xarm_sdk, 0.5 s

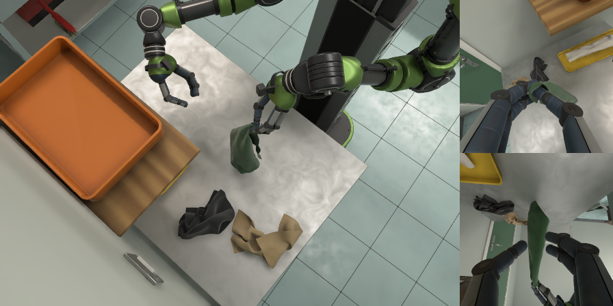R 437 -216 1040, 0 83 -56, -99 -9 -14, 28, tips 0 -23 145, 12 22 147, -12 22 147. L 419 26 1178, 70 -2 -71, -36 -87 -33, 0, tips 0 3 146, 12 -4 147, -12 -4 147. Base. Camera 729 210 2141, -21 -19 -96, -66 75 0
right.set_servo_cartesian([436.9, -216.3, 1040.1, -166.1, 54.7, -73.4])
right.set_gripper_position(190)
right.move_thumb(0.0, -23.2, 145.5)
right.move_index(11.5, 22.2, 146.6)
right.move_middle(-11.5, 22.0, 146.7)
left.set_servo_cartesian([418.5, 25.8, 1177.5, -154.9, -37.9, -38.5])
left.set_gripper_position(0)
left.move_thumb(0.0, 3.3, 145.8)
left.move_index(11.5, -4.4, 146.7)
left.move_middle(-11.5, -4.4, 147.4)
base.move(0.0, 0.0, 0.0)

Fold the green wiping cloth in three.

right.set_servo_cartesian([412.3, -203.9, 978.0, -180.9, 69.6, -90.7])
right.set_gripper_position(191)
right.move_thumb(0.0, -23.2, 145.9)
right.move_index(11.5, 22.3, 147.0)
right.move_middle(-11.5, 21.6, 146.6)
left.set_servo_cartesian([429.4, 49.0, 1219.1, -152.8, -30.6, -45.5])
left.set_gripper_position(1)
left.move_thumb(0.0, -23.2, 128.9)
left.move_index(11.5, 15.6, 135.4)
left.move_middle(-11.5, 17.8, 135.0)
base.move(0.1, 0.0, 0.0)
